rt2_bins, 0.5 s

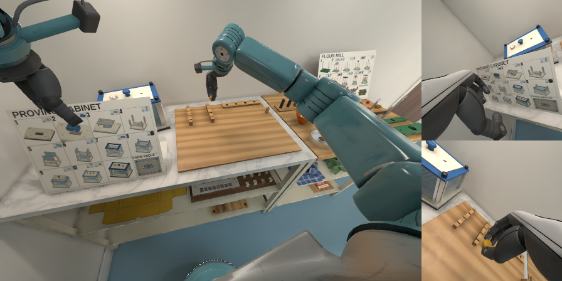R 649 -235 222, -1 0 -100, 99 -15 -1, 13, tips 15 33 124, 24 61 125, 7 60 125. L 458 140 344, 0 0 -100, -82 -58 0, 30, tips 16 -16 107, 16 -78 107, 6 -44 74. Base. Head -22 46. Camera 158 -30 506, 65 -26 -72, -37 -93 0

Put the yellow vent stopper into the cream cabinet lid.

0 134 128 139 128 127 124 255 128 128 128 128 128 128 128 128 128 128 128 128 128 128 128 175 128 128 128 128 128 128 128 128 128 128 128 128 128 128
